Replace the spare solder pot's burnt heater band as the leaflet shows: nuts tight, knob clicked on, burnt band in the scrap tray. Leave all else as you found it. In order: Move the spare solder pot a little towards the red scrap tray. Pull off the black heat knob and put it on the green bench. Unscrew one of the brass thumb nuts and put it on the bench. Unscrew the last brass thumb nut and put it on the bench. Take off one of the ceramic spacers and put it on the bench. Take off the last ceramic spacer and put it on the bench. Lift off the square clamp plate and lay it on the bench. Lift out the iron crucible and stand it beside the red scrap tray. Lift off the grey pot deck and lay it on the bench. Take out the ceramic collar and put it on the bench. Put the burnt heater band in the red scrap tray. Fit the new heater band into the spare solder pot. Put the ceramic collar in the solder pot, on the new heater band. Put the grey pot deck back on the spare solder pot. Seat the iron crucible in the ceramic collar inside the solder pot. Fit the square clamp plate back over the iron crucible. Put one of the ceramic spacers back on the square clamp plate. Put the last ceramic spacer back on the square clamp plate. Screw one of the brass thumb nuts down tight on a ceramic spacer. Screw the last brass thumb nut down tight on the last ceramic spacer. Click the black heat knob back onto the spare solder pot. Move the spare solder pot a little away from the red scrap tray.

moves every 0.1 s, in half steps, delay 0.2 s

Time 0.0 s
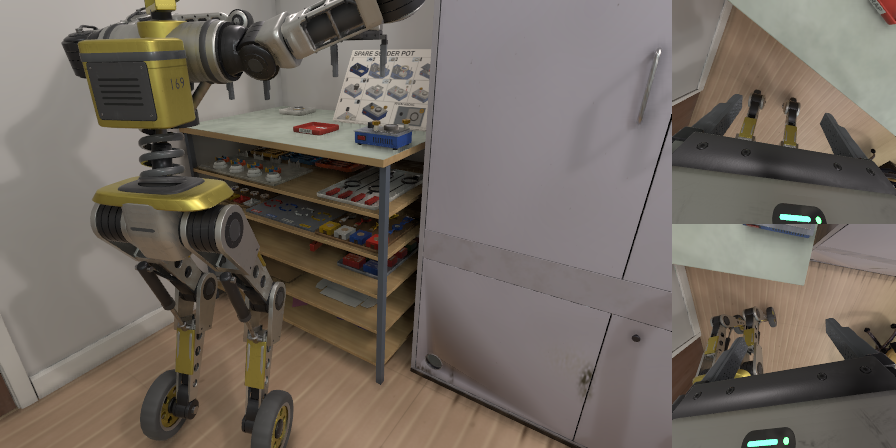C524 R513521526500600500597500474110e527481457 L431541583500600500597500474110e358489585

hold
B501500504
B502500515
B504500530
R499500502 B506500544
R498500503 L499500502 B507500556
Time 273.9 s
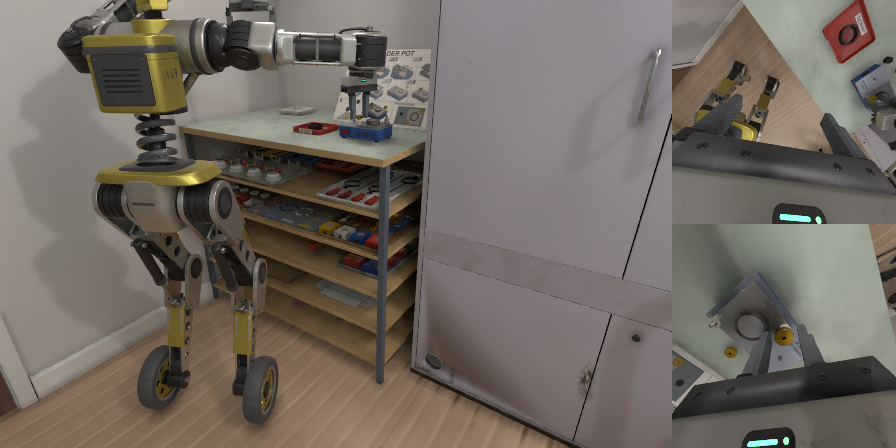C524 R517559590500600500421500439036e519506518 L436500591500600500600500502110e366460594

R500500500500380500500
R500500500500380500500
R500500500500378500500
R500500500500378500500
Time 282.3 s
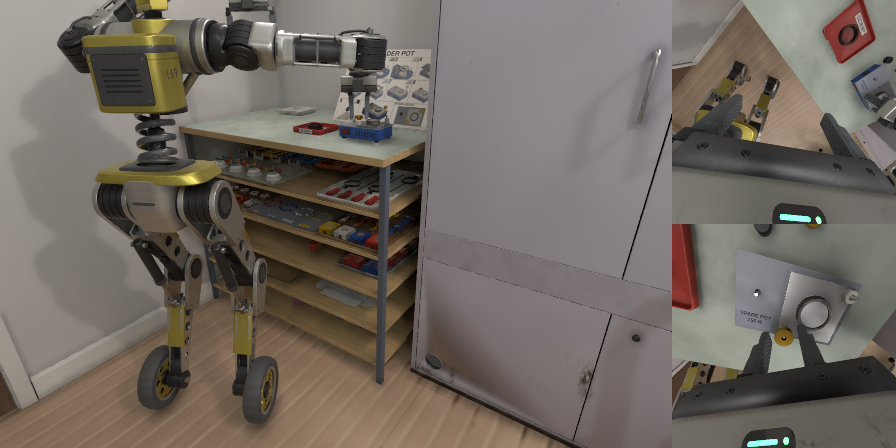C524 R517559590500600500599500484036e519507518 L436500591500600500600500502110e366460594

hold
R500500500500508500500
R500500500500550500500
R500500500500594500500
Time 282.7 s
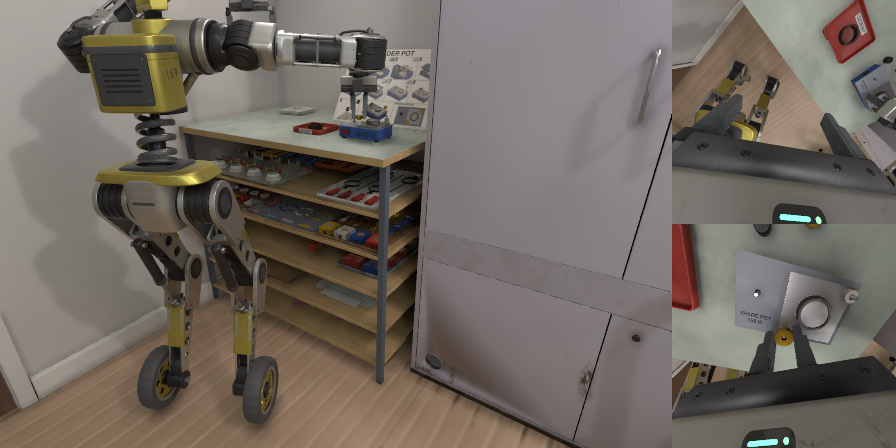C524 R517559590500600500599500484025e519507518 L436500591500600500600500502110e366460594

R500500500500616500500
R500500500500620500500
R500500500500620500500
R500500500500622500500
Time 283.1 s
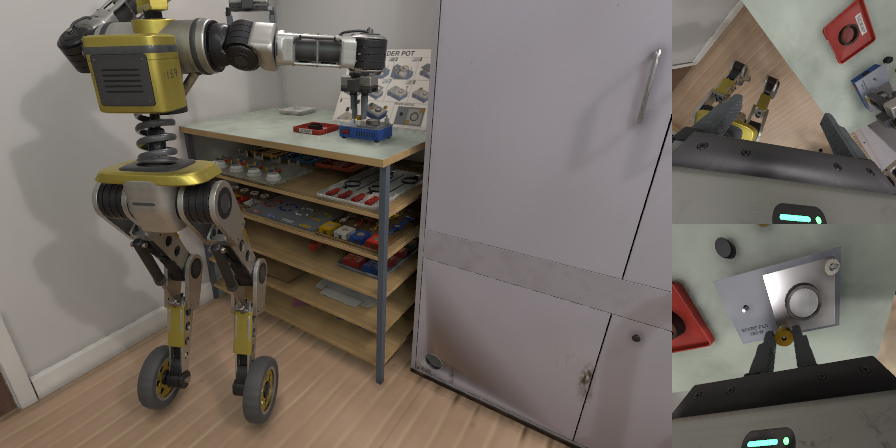C524 R517559590500600500575500433024e519507518 L436500591500600500600500502110e366460594

R500500500500622500500e502494501
R500500500500622500500
R500500500500620500500
R500500500500620500500
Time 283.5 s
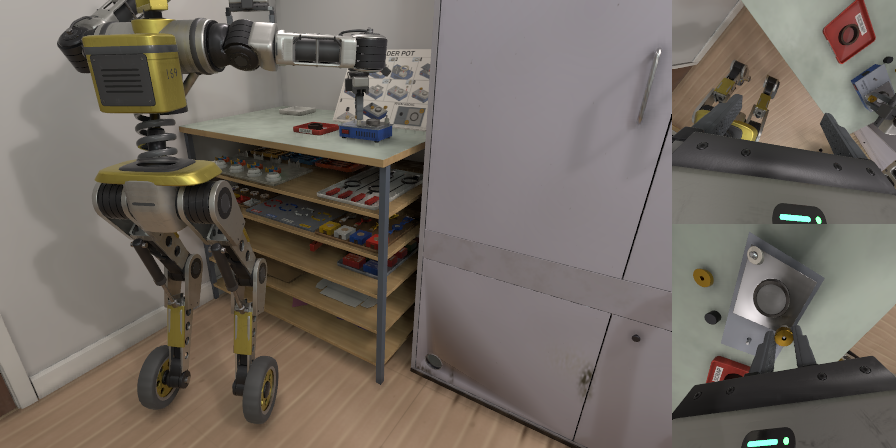C524 R517559590500600500496500400024e519507518 L436500591500600500600500502110e366460594

R499500502499622502500
R499500502499622502500
R499500502500620500500
R500500500500620500500
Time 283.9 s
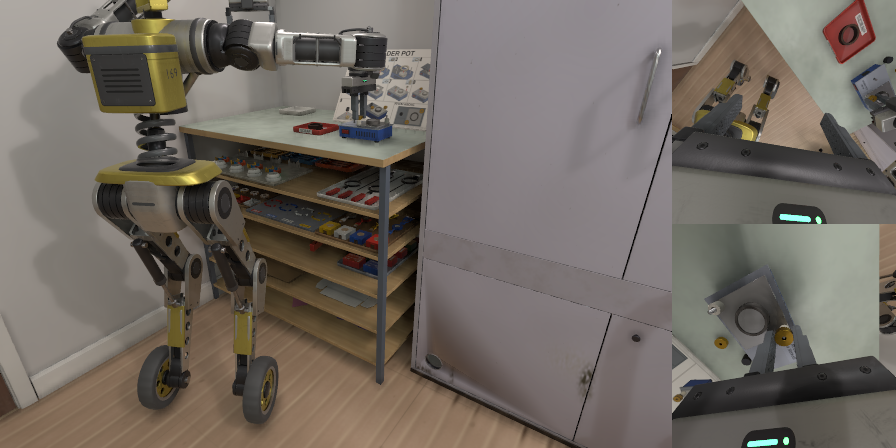C524 R517559590500600500420500440025e519507518 L436500591500600500600500502110e366460594

R502500501500622500500
R502500501500622500500
R502500501500622500500
R502500501500622500500
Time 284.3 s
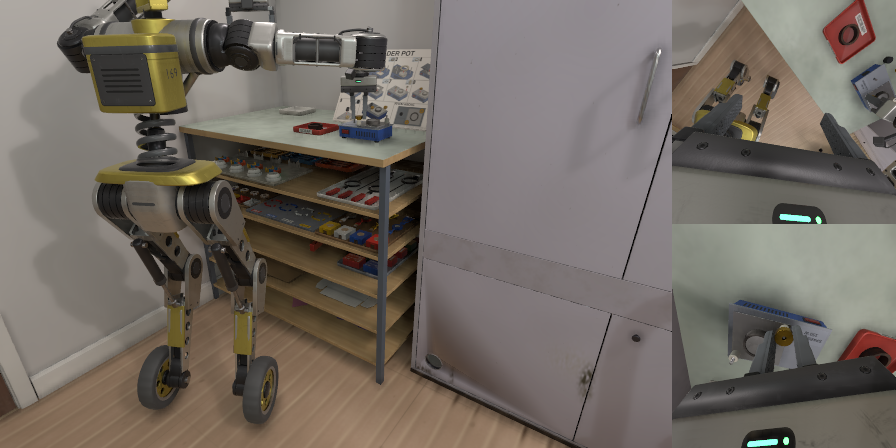C524 R517559590500600500403500524024e519507518 L436500591500600500600500502110e366460594

R502500501500622500500
R502500501500622500500
R502500501500620500500
R502500501500620500500
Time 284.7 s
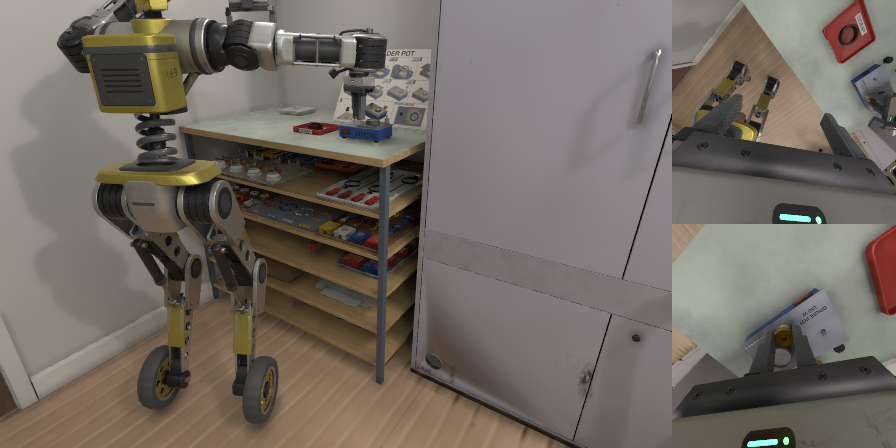C524 R517559590500600500457500590024e519507518 L436500591500600500600500502110e366460594

R502500501500622500500
R503500500500622500500
R503500500500622500500
R503500500500614500500
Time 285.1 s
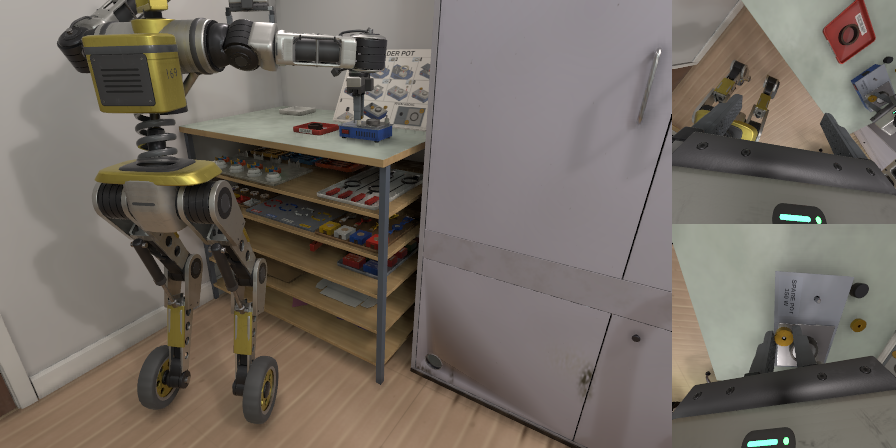C524 R517559590500600500533500595024e519507518 L436500591500600500600500502110e366460594

R501500498500572500500
R501500498500528500500
hold
hold
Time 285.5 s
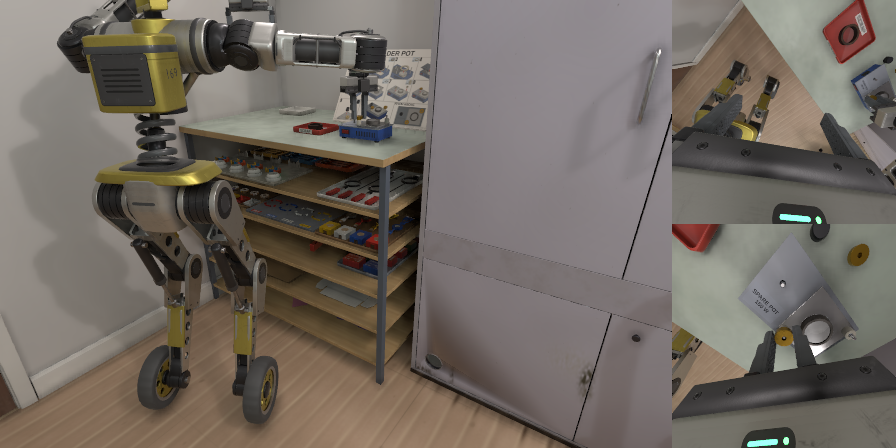C524 R517559590500600500592500540024e519508518 L436500591500600500600500502110e366460594

R501500498500500500512
hold
hold
hold
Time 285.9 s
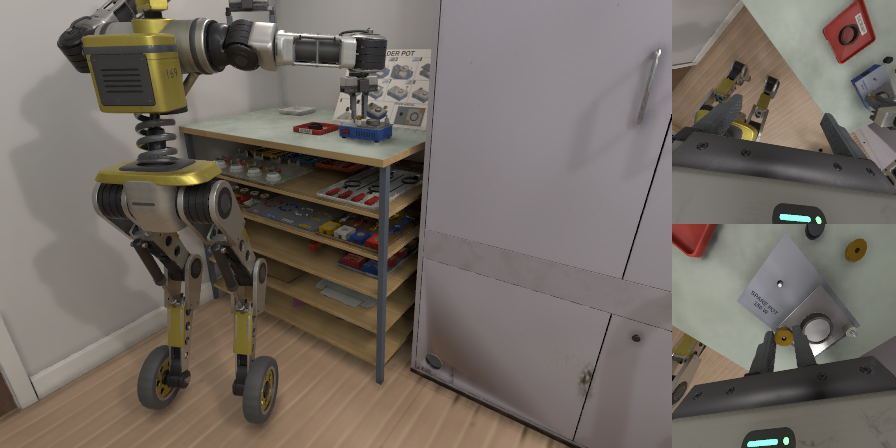C524 R517559590500600500594500535036e519507518 L436500591500600500600500502110e366460594

R499500502500492500500
R499500502500454500500
R500500500500412500500
R500500500500392500500
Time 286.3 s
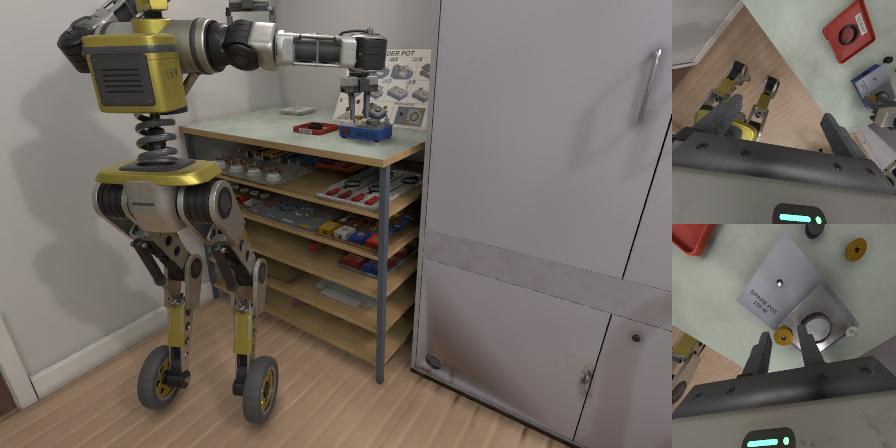C524 R517559590500600500593500537036e519507518 L436500591500600500600500502110e366460594

R500500500500388500500
R500500500500388500500
R500500500500388500500
R500500500500388500500e502494501
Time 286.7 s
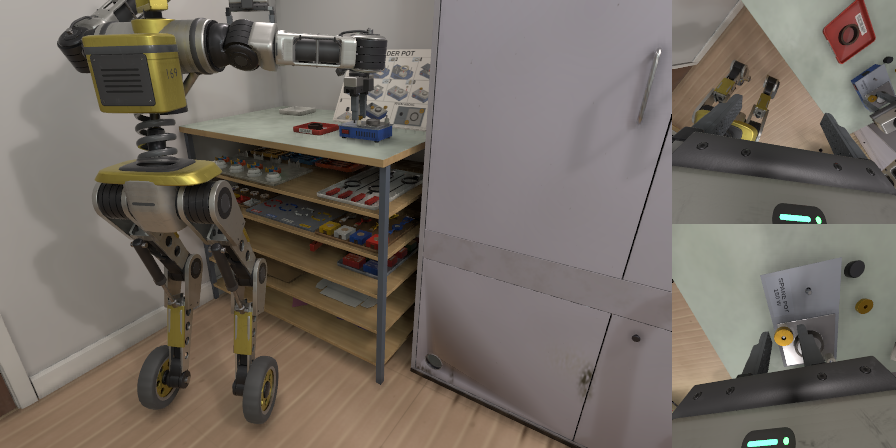C524 R517559590500600500546500589036e519508518 L436500591500600500600500502110e366460594

R500502500500388500500
R500500500500388500500
R500500500500388500500
R500500500502388501500
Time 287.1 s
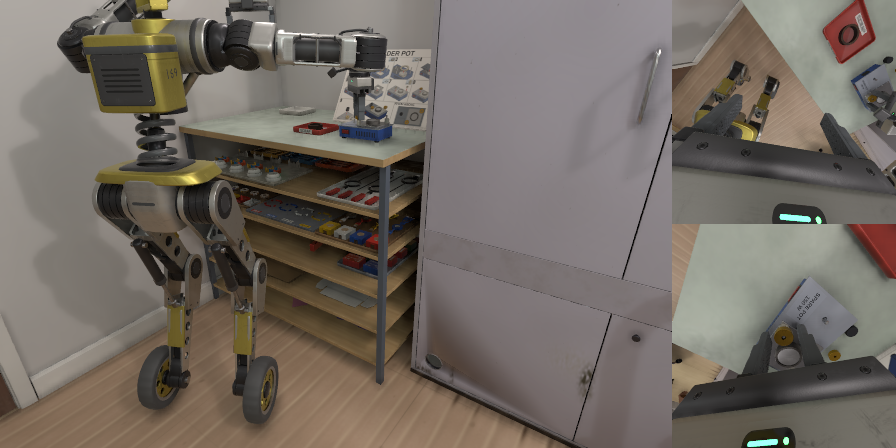C524 R517559590500600500467500594036e519507518 L436500591500600500600500502110e366460594

R500500500502388501500
R500500500500388500500
R500500500500388500500
R500500500500388500500
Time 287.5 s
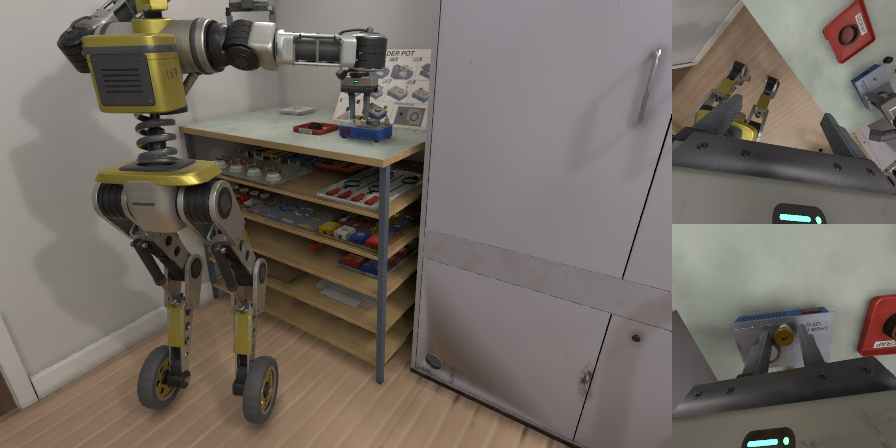C524 R517559590500600500408500540036e519507518 L436500591500600500600500502110e366460594

R500500500500390500500
R500500500500388500500
R500500500500388500500
R500500500500388500500
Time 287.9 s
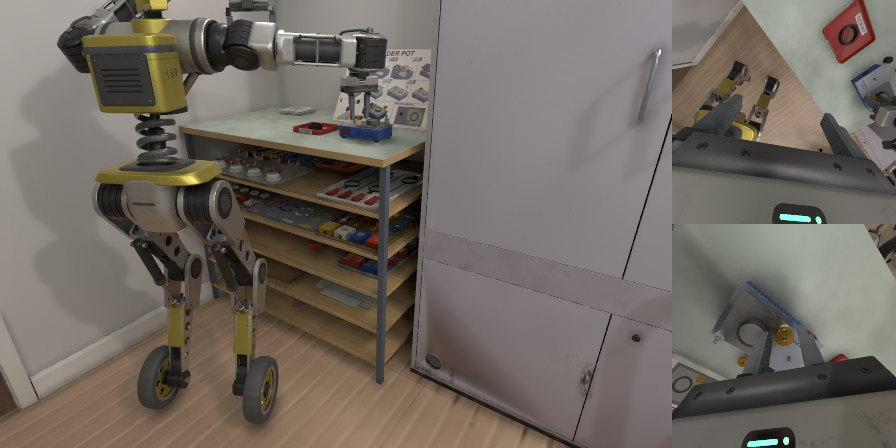C524 R517559590500600500408500461036e519507518 L436500591500600500600500502110e366460594

R500500500502388501500
R500500500502388501500
R500500500500388500500
R500500500500388500500
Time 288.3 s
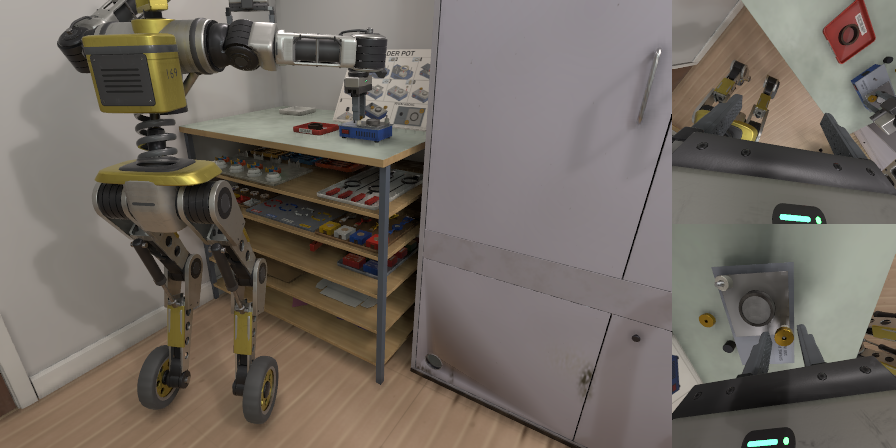C524 R517559590500600500466500406036e519507518 L436500591500600500600500502110e366460594

R500500500500396500500
R500498500500434500500
hold
R500500500500496500500
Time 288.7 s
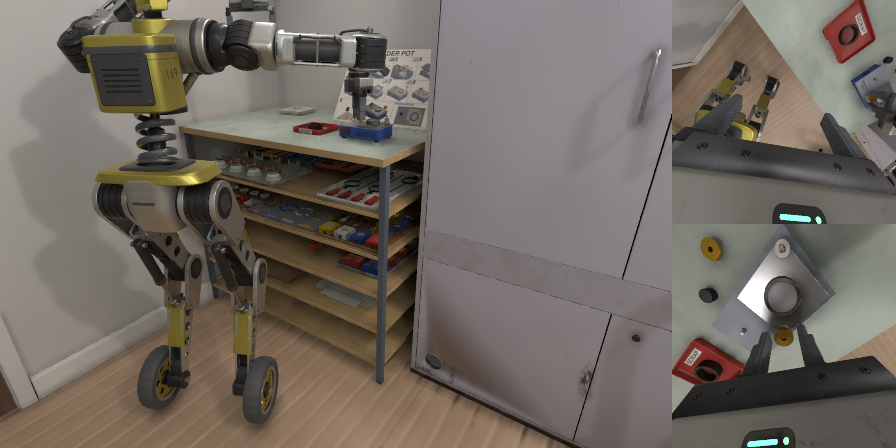C524 R517559590500600500536500407036e519507518 L436500591500600500600500502110e366460594

hold
hold
R500500500500502500464
hold
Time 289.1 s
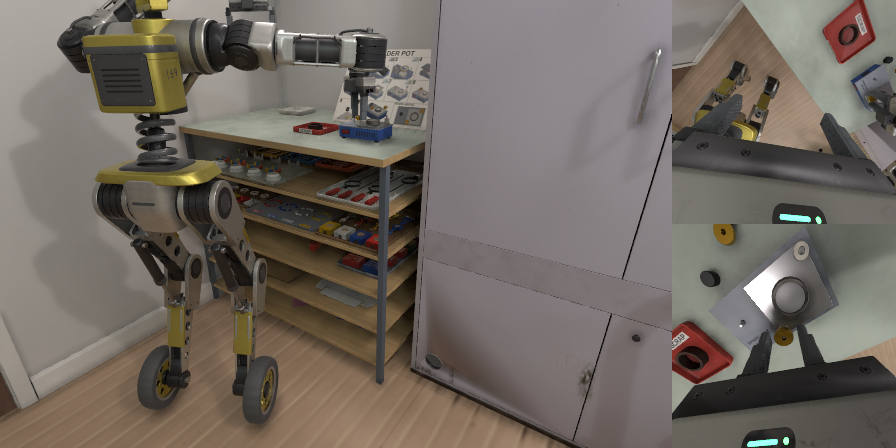C524 R517559590500600500554500416036e519507518 L436500591500600500600500502110e366460594

R500500500500500500500
hold
R500500500500508500500
R500500500500546500500
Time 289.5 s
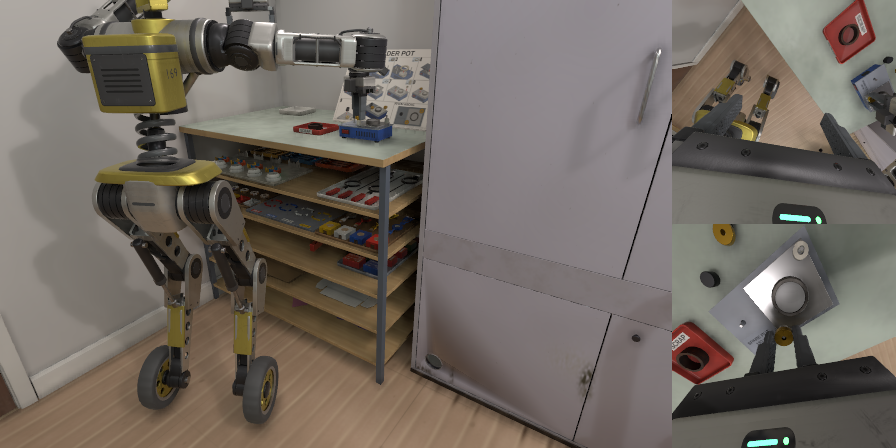C524 R517559590500600500553500415024e519507518 L436500591500600500600500502110e366460594

R500500500500588500500
R500500500500610500500
R500500500500616500500
R500500500500616500500
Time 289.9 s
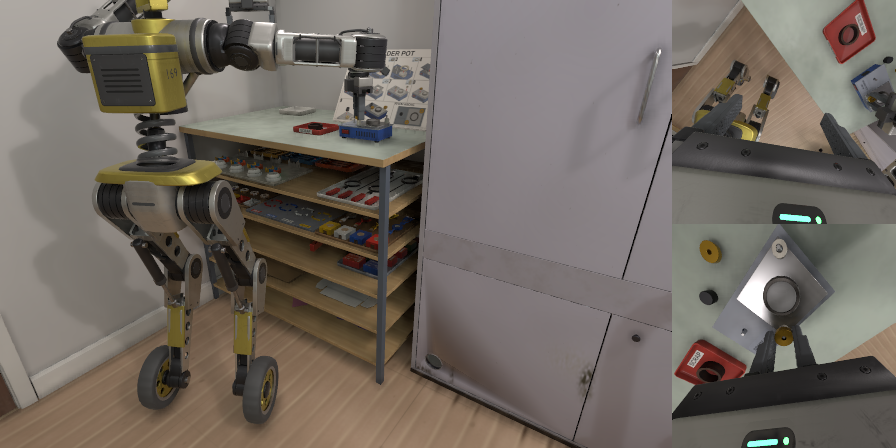C524 R517559590500600500524500403024e519507518 L436500591500600500600500502110e366460594

R500500500500616500500
R500500500500616500500
R500500500500614500500
R500500500500614500500
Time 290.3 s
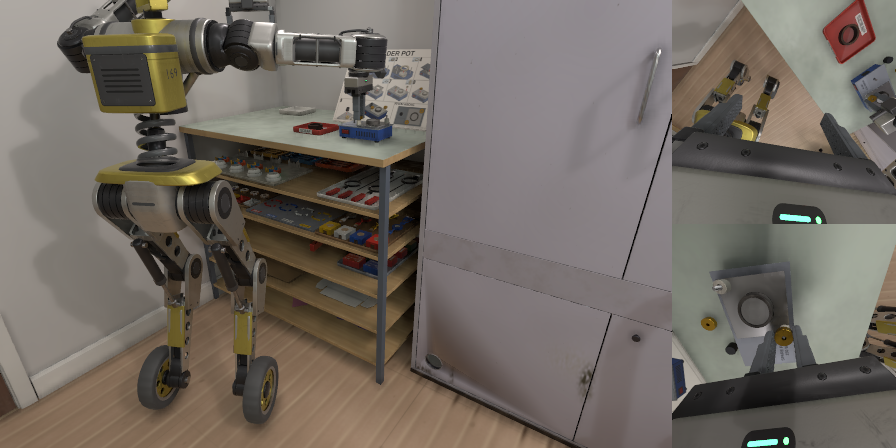C524 R517559590500600500443500418024e519507518 L436500591500600500600500502110e366460594

R500500500500616500500
R500500500499616502500e502496501
R500500500499616502500
R500500500500616500500
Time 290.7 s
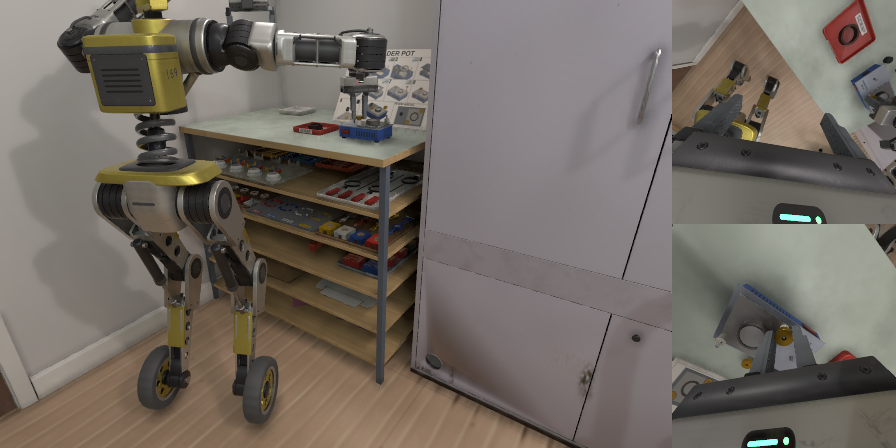C524 R517559590500600500401500488024e519507518 L436500591500600500600500502110e366460594

R500500500500616500500
R500500500500614500500
R500500500500614500500
R500500500500616500500
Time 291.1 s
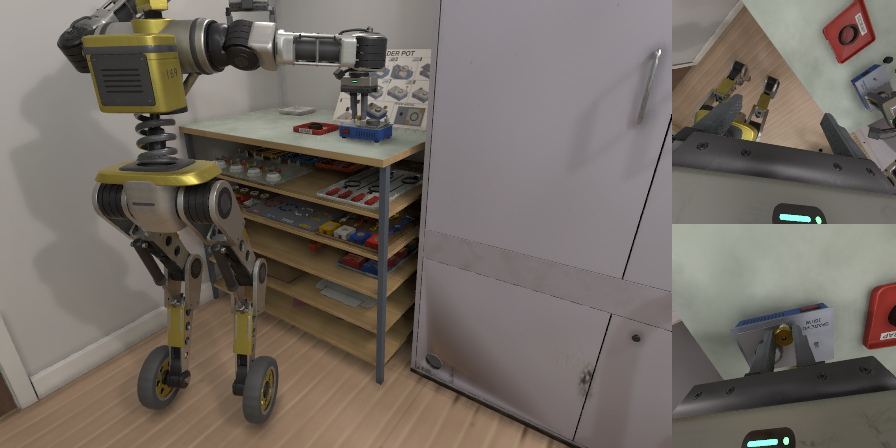C524 R517559590500600500425500566024e519507518 L436500591500600500600500502110e366460594

R500500500500616500500
R500500500500616500500
R500500500500608500500
R500500500500568500500
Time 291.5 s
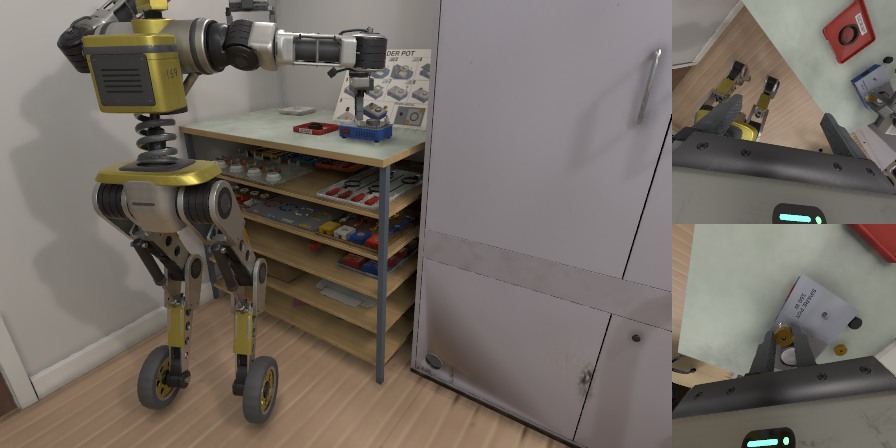C524 R517559590500600500499500600024e519507518 L436500591500600500600500502110e366460594

R500500500500526500500
hold
hold
R500500500500500500512
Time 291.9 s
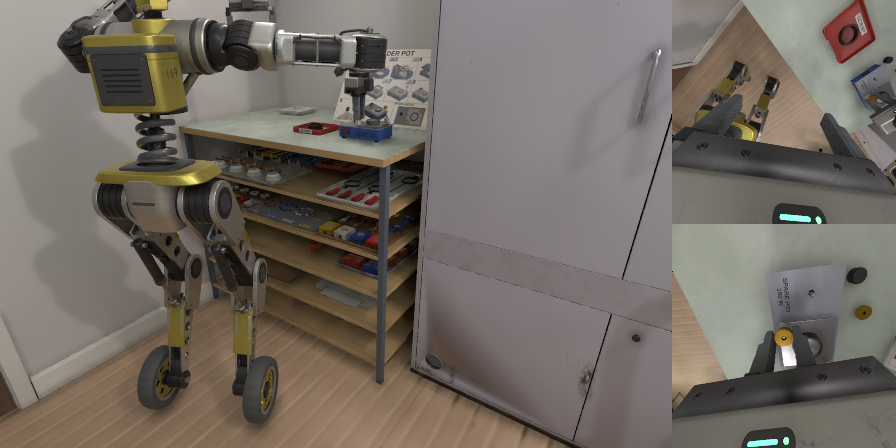C524 R517559590500600500549500587024e519507518 L436500591500600500600500502110e366460594

hold
hold
hold
hold
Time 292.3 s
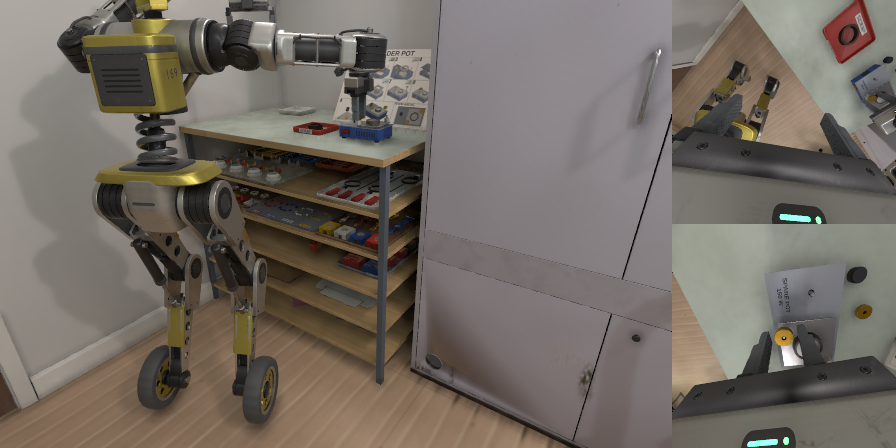C524 R517559590500600500549500587036e519507518 L436500591500600500600500502110e366460594

hold
R502476501500490500500
R505454507500476500500
R515452520500444500500
R525466533500414500500
R532480541500398500500e496520550
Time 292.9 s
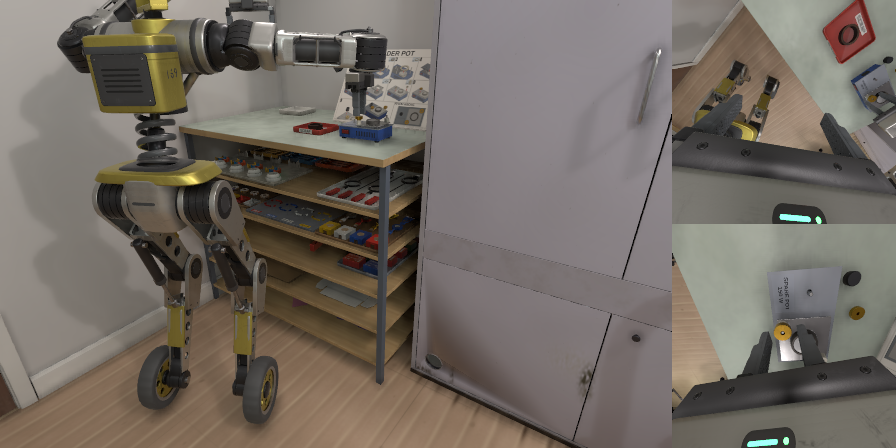C524 R517554590500600500542500591036e519507519 L436500591500600500600500502110e366460594

R533486545500396500500e494512552
R535492546501396498500e492514555
R535498546501394498500e491510557
R535506546501394498500
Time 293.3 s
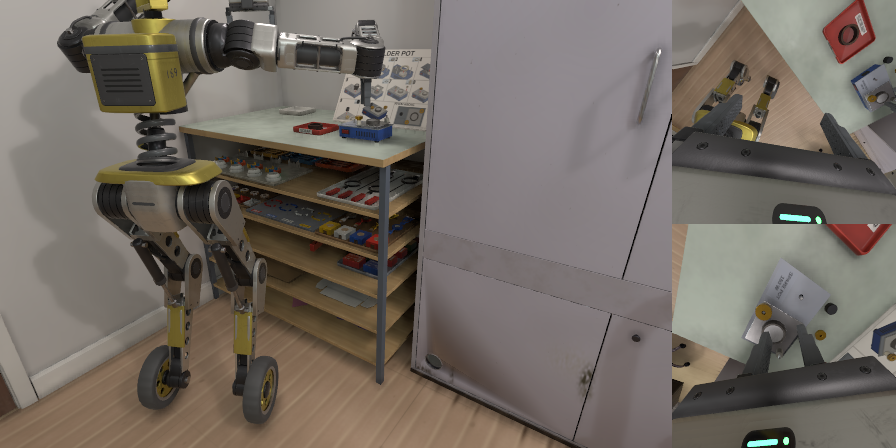C524 R523549598499600500475500597036e518511529 L436500591500600500600500502110e366460594

R533512545501396498500
R532522543501396498500
R530530539501394498500
R527540534501394498500
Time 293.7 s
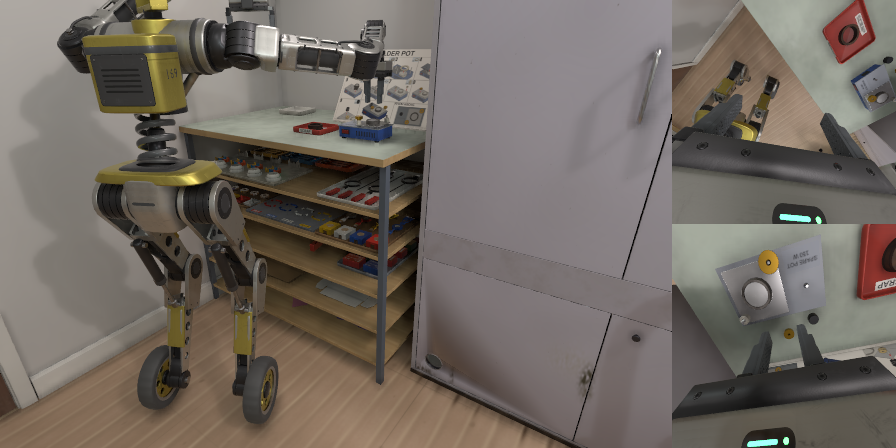C524 R531550608499600500415499553036e515513540 L436500591500600500600500502110e366460594

R522546527501396498500
R517552521501396498500
R512554514501394498500
R507554508500394500500
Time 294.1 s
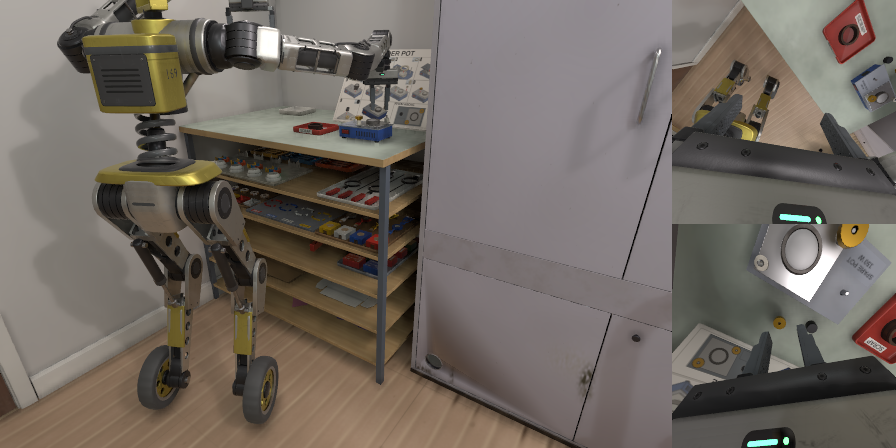C524 R536558615499600500402499479036e512514548 L436500591500600500600500502110e366460594

R503548505500402500500
R502530504501438498500
hold
R501500498500496500500
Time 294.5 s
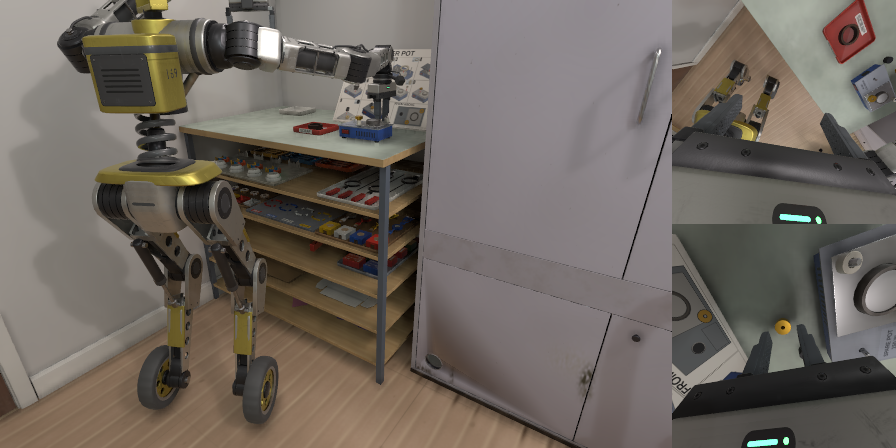C524 R538569617500600499443499418036e511516551 L436500591500600500600500502110e366460594

hold
hold
R500512500
R501522498
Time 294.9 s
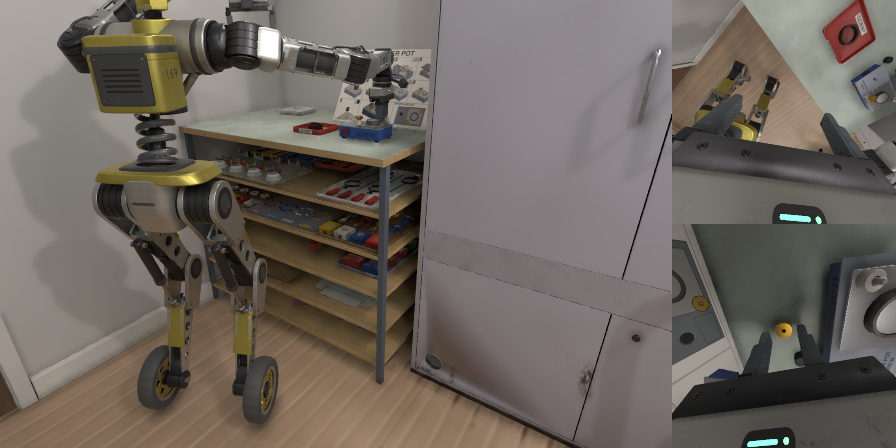C524 R538570617500600500452500412036e511517551 L436500591500600500600500502110e366460594

R501526498
R502522501
R500514500
R500506500
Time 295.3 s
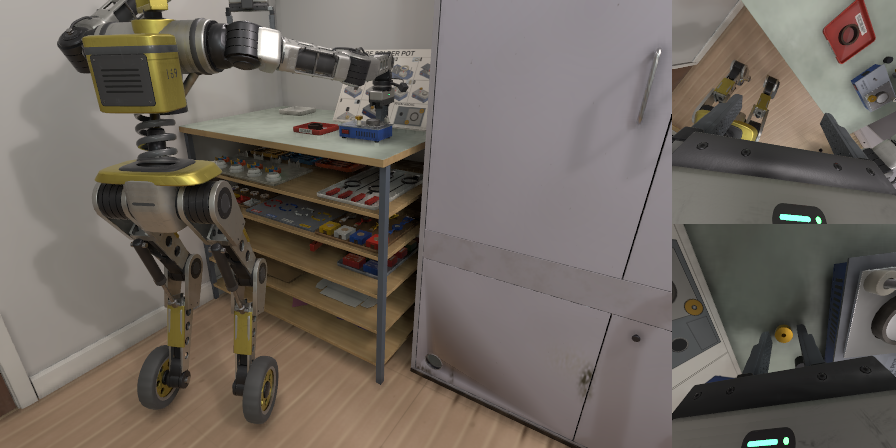C524 R539574617500600500452500412036e510518551 L436500591500600500600500502110e366460594

hold
hold
R499500502502500501464
hold
hold
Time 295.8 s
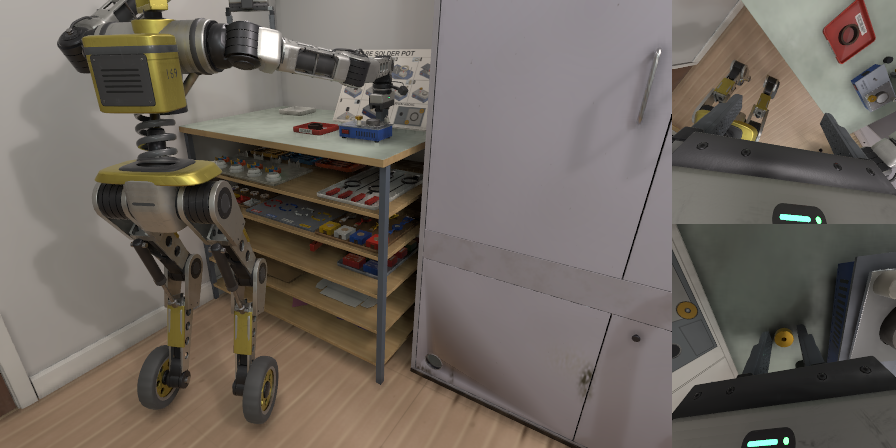C524 R539575617500600500452500412036e510519551 L436500591500600500600500502110e366460594

hold
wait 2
R501474498500490500500
R501448498500474500500
R502430491500446500500
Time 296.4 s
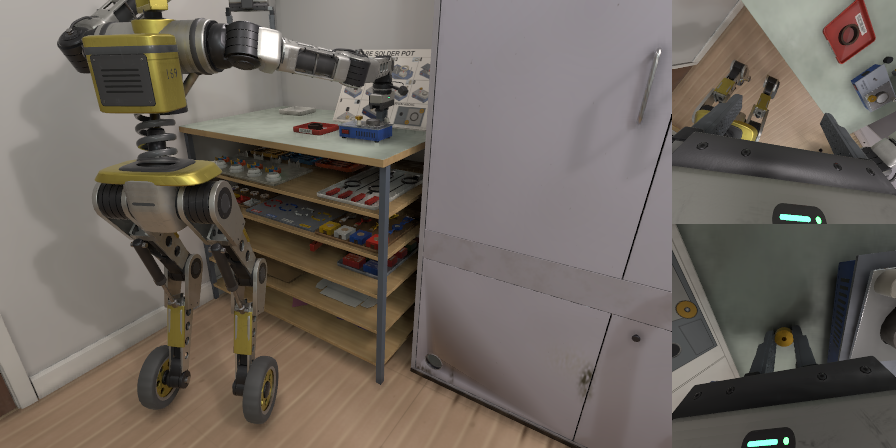C524 R538575617500600500452500412024e510519551 L436500591500600500600500502110e366460594

R502430481500418500500
R505436465500406500500
R507444452500404500500
R509458441500404500500
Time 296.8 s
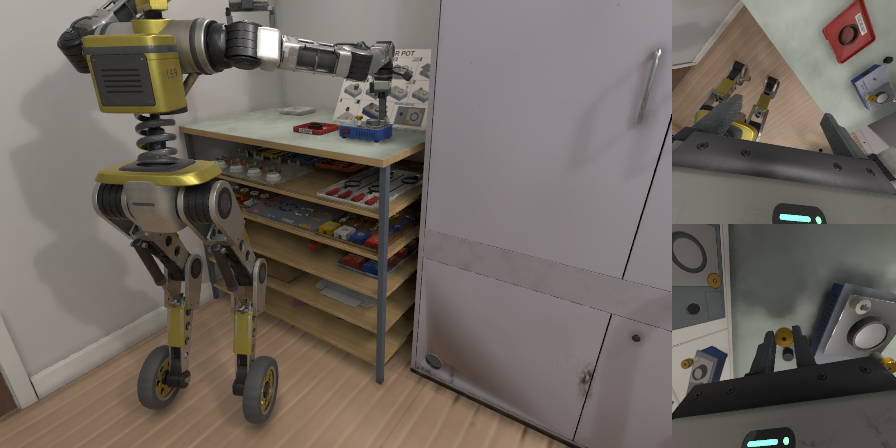C524 R539563616500600500488500401024e512514549 L436500591500600500600500502110e366460594

R510472433500402500500
R508494435500402500500
R507506447500410500500
R505510468497442500500
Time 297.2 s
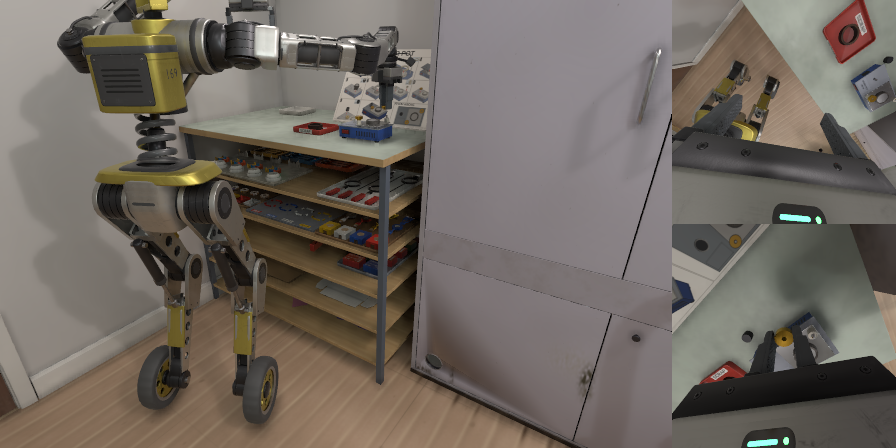C524 R540553604500600501555500417024e517509536 L436500591500600500600500502110e366460594

R502504488
hold
hold
hold
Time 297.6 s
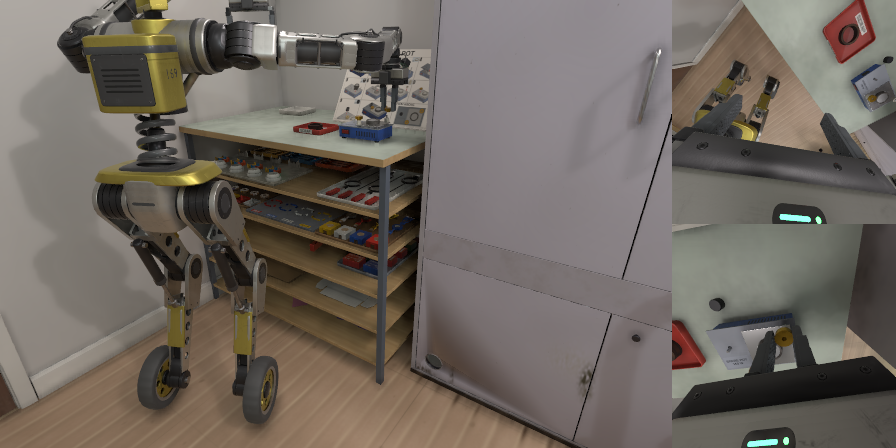C524 R541554596500600500585500448024e518508529 L436500591500600500600500502110e366460594

R498500496
R496502492501498498500
R495502491
R495502491
R495502493
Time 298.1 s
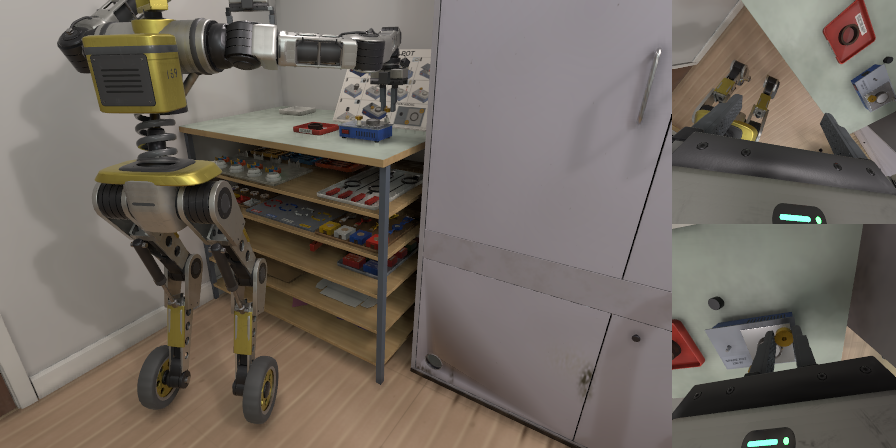C524 R541555595500600500586500448024e518508527 L436500591500600500600500502110e366460594

R497504495500500503500
R498506499
R500508500500500500500
R500510500
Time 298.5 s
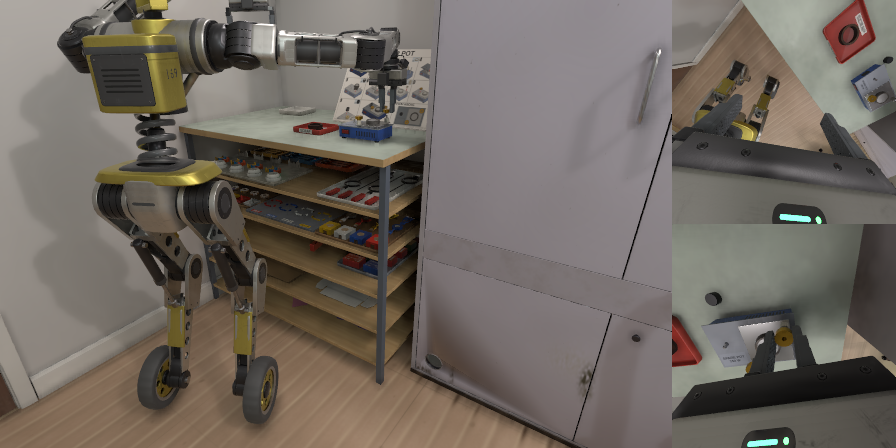C524 R540555594500600500586500448024e518507525 L436500591500600500600500502110e366460594

R500510500
R500510500
R500512500
hold
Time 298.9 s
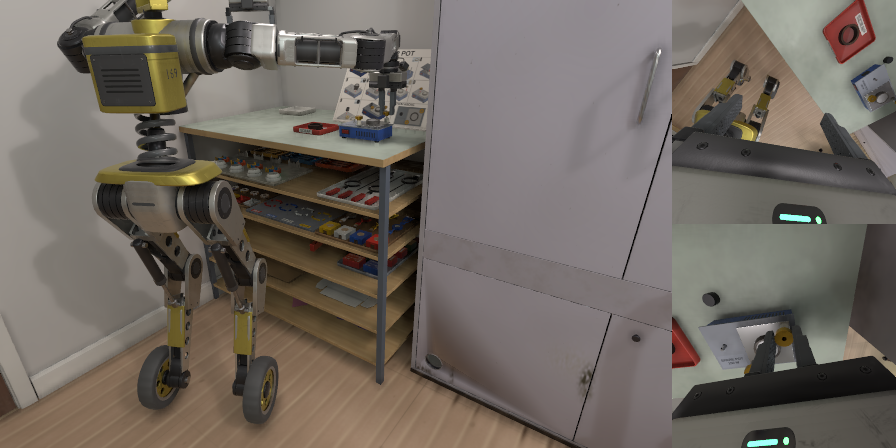C524 R540557594500600500586500449024e518507525 L436500591500600500600500502110e366460594

hold
R500502500500548500500
R500502500500596500500
R500502500500618500500
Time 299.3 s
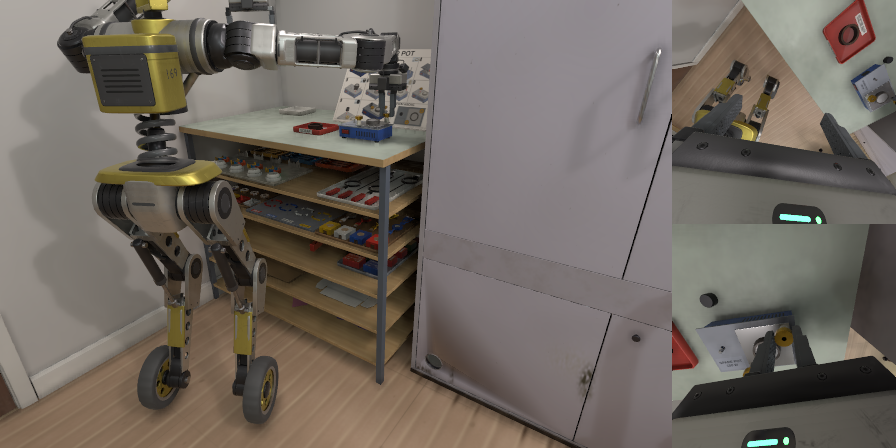C524 R540558594500600500586500449024e518508525 L436500591500600500600500502110e366460594

R500502500500620500500
R499502502500620500500
R499502502500620500500
R499502502500620500500
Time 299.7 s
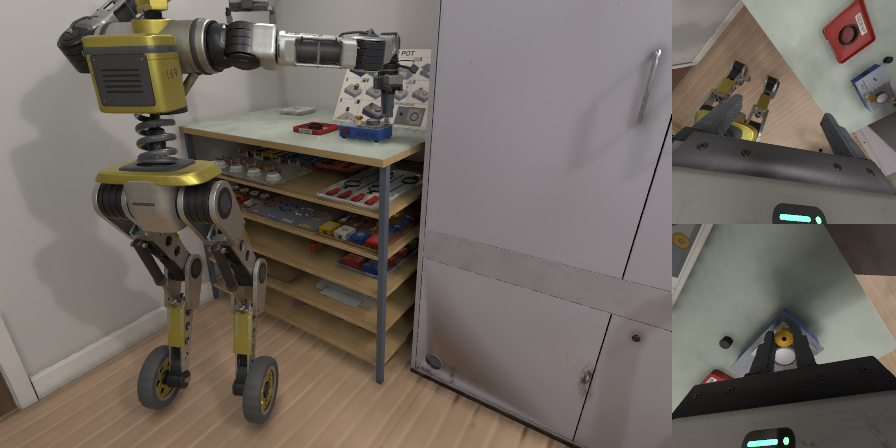C524 R540558594500600500525500403024e518508525 L436500591500600500600500502110e366460594

R499502502500620500500
R499502502502620501500
R499502502502620501500
R500502503500620500500
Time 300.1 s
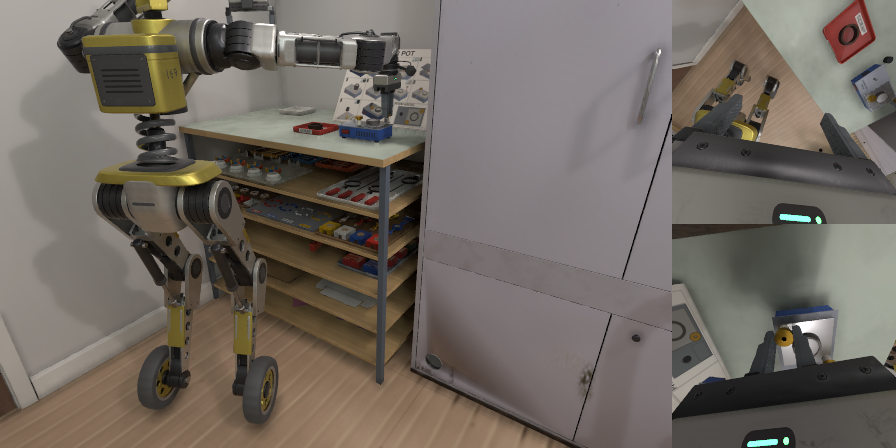C524 R540558593500600500442500419024e518508525 L436500591500600500600500502110e366460594

R500502503500620500500
R500502503502620501500
R500502503502620501500
R500502503500620500500
